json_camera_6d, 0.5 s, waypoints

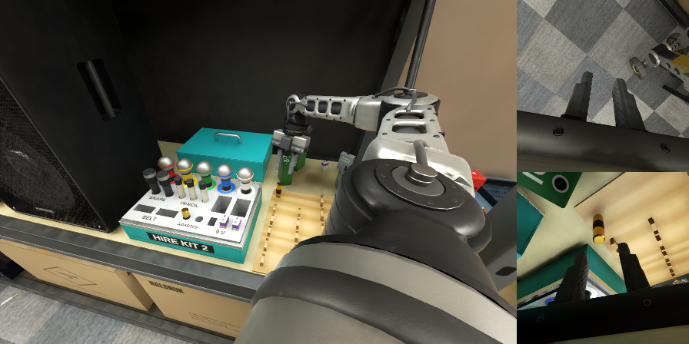R 90 -13 676, -15 90 40, 84 33 -43, 36. L -410 428 -91, -7 63 78, 97 -15 20, 26. Base. Head -58 37. Camera 1341, 0 -80 -60
{"right": {"position": [0.090, -0.013, 0.676], "rotation": [0.524, -0.271, 0.808, 0.838, 0.333, -0.432], "gripper": 0.036}, "left": {"position": [-0.410, 0.428, -0.091], "rotation": [-0.247, -0.763, 0.597, 0.967, -0.152, 0.205], "gripper": 0.026}, "base": [0.000, 0.000, 0.000], "head": [-1.017, 0.637]}

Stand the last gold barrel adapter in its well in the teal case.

{"right": {"position": [0.074, 0.046, 0.707], "rotation": [0.559, -0.258, 0.788, 0.815, 0.349, -0.463], "gripper": 0.036}, "left": {"position": [-0.411, 0.428, -0.091], "rotation": [-0.247, -0.763, 0.598, 0.967, -0.154, 0.203], "gripper": 0.026}, "base": [0.000, 0.000, 0.000], "head": [-1.015, 0.637]}
